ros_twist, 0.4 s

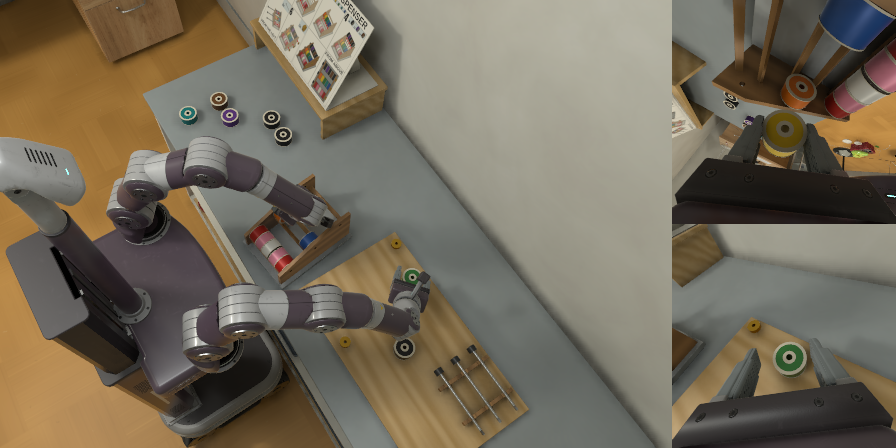R 595 -277 77, 61 52 -60, 63 -78 -3, 69. L 401 61 173, 1 61 -79, -92 -30 -24, 55. Base. Camera 86 -603 1548, 26 35 -90, 83 -55 2

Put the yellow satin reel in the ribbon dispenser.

right_twist: {linear: {x: 0.004, y: -0.009, z: -0.006}, angular: {x: -0.04, y: -0.05, z: 0.02}}
right_gripper: {position: 0.069}
left_twist: {linear: {x: 0.003, y: -0.063, z: -0.025}, angular: {x: -0.06, y: 0.30, z: -0.38}}
left_gripper: {position: 0.046}
cmd_vel: {linear: {x: 0.000, y: 0.000}, angular: {z: 0.000}}
